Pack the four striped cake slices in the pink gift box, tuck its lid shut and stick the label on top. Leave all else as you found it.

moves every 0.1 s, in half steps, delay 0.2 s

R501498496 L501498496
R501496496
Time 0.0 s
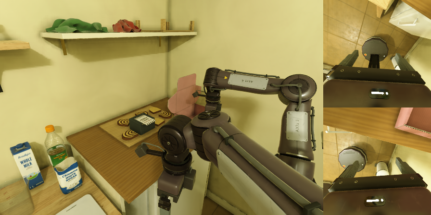C525 R563614439500600500540500592110e615548384 L510607323500600500540500592110e540536244

R502492498e496494501 L502492498e499494504
R502486498e497488504 L502486498e497486504
R503478496e497480504 L502480498e497480504
R501472496e498474502 L501474496e497474504
R501466496e496468501 L501466496e497468504
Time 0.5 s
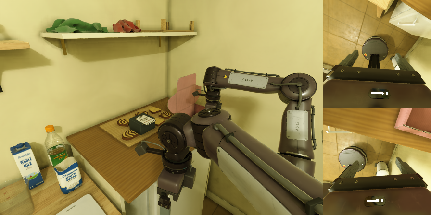C525 R563612439500600500540500592110e615546384 L510605323500600500540500592110e540535244

R500460498e495464503 L501460496e499462504
R502454498e496460501 L502456498e501460504
R502450498e492456499 L502452498e503458505
R501448496e490454497 L501448496e505458505
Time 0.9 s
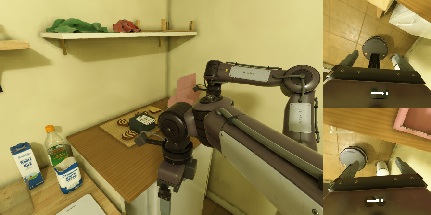C525 R563605439500600500540500592110e615539384 L510598323500600500540500592110e540528244

R501450496e492456499 L501452496e501458504
R501456496e496460501 L501458496e497460504
R500460498e497462504 L500460498e497460504
R502460498e497462504 L502460498e497460504
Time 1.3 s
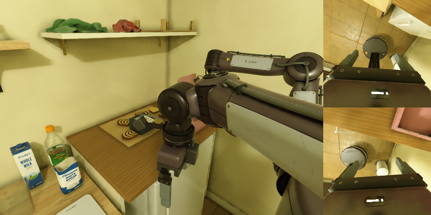C525 R563594439500600500540500592110e614529383 L510587323500600500540500592110e541518244

R502458498e498460502 L502458498e497460504
R503456496e496458501 L501458496e499460504
R501454496e494458501 L501456496e499460504
R501456496e496460501 L501458496e497460504
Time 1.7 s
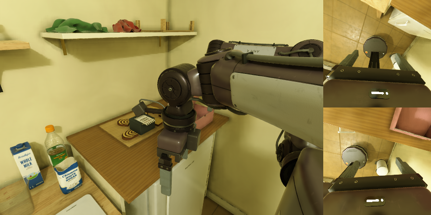C525 R563586439500600500540500592110e614520383 L510578323500600500540500592110e541509244

R501460496e497462504 L503462496e497460504
R501458496e497460504 L503460496e499460504
R503458496e496460501 L502458498e499460504
R503458496e496460501 L501460496e497460506
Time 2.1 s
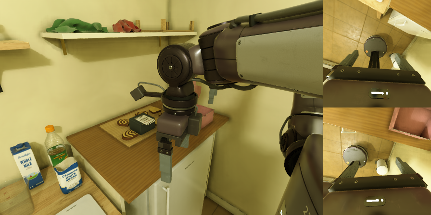C525 R563576439500600500540500592110e614511383 L510569323500600500540500592110e541500244

R501456496e496460501 L501458496e499460504
R500456498e495460503 L501456496e499460504
R502458498e495460503 L503458496e497460506
R503456496e496458501 L502458498e499460506
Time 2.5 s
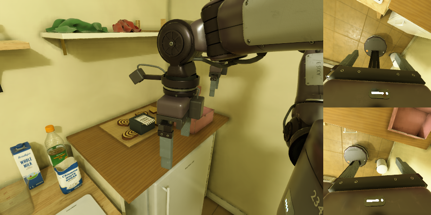C525 R563567439500600500540500592110e614502383 L510560323500600500540500592110e541491244

R501456496e496458501 L500458498e499460504
R501460496e497460504 L501460496e497460504
R501458496e495460503 L501458496e499460504
R503456496e496460501 L503458496e499460504
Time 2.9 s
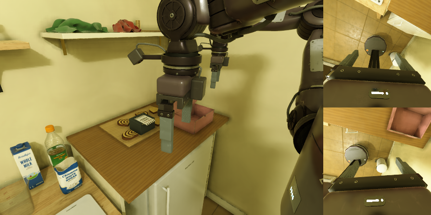C525 R563558439500600500540500592110e614493383 L510551323500600500540500592110e541482244

R503456496e494460501 L503456496e499460504
R503458496e496460501 L503460496e497460504
R501458496e495460503 L501458496e499460506
R501458496e495460503 L501458496e499460506
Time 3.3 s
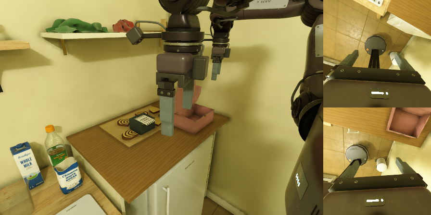C525 R563549439500600500540500592110e614484383 L510542323500600500540500592110e541473244

R500456498e494460501 L501458496e499460506
R502456498e496460501 L503458496e499460504
R503460496e497460504 L503460496e497460504
R503458494e497460504 L503458496e497460506
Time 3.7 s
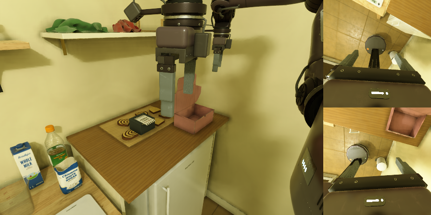C525 R563540439500600500540500592110e614475383 L510533323500600500540500592110e541464244

R501456496e496460501 L501458496e497460506
R501458496e495460503 L501460496e497460506
R501460496e495460503 L501460496e497460506
R503458496e496460501 L503458496e499460504
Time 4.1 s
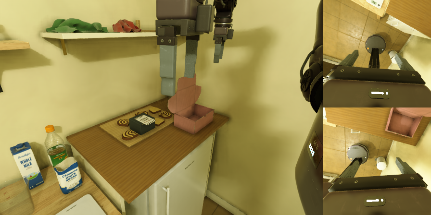C525 R563531439500600500540500592110e615466383 L510523323500600500540500592110e541455244

R503456496e494460501 L503458496e501460504
R503458496e495460503 L503460496e499460506
R501464496e499462506 L503466496e493460505
R501472496e501468508 L501472496e489464505
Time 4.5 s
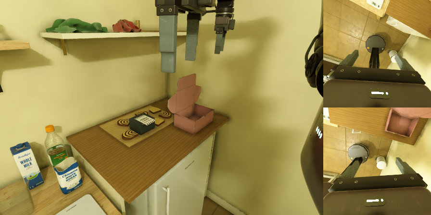C525 R563522439500600500540500592110e615457383 L510515323500600500540500592110e541446243

R501478496e499476506 L501478496e493474505
R503486496e495486503 L501486496e499486504
R503490496 L503492496e501496504
hold
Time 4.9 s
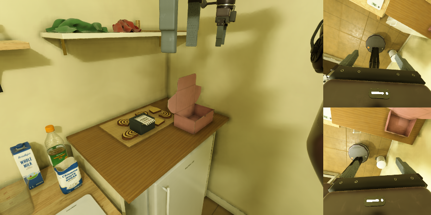C525 R563516439500600500540500592110e615450384 L510509323500600500540500592110e539438243

hold
hold
hold
hold
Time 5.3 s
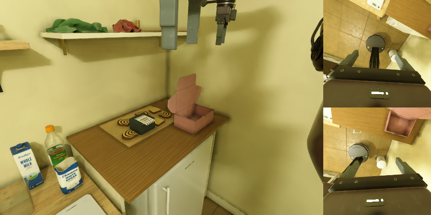C525 R563515439500600500540500592110e615449384 L510508323500600500540500592110e540437243

R501500496
R501506496500498500500
R500512498500496500500
R500518500500496500500
R498524502500494500500e503516525
R495530503500492500500e504522531
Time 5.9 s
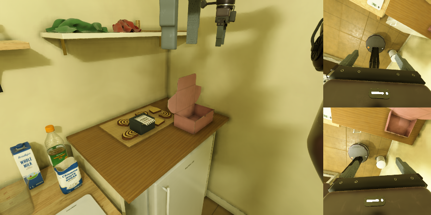C525 R563517439500600500539500592110e616450385 L510508323500600500540500592110e540437243

R495536503498490502500e504526531
R494542501498490502500e506530531
R490548501500488502500e507534533
R488552500499486504500e509538538
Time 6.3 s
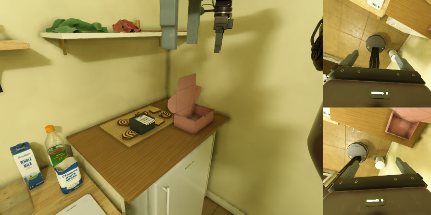C525 R562524441500600499534501594110e617454390 L510508323500600500540500592110e540437243

R486556500499486504500e509544540
R482560498501486506500e509550540
R478564495501486508500e511558540
R473564492501486510500e511564540
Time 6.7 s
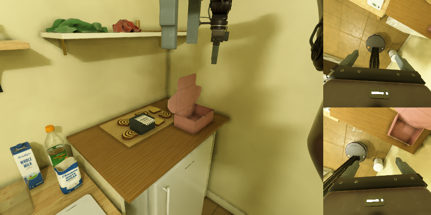C525 R559536442498600498524503597110e620462398 L510508323500600500540500592110e540437243

R469566490503486510500e511568538
R465566487504486513500e511572534 L501498496
R462564483504486517500e512580532
R458560480503488519500e512586528
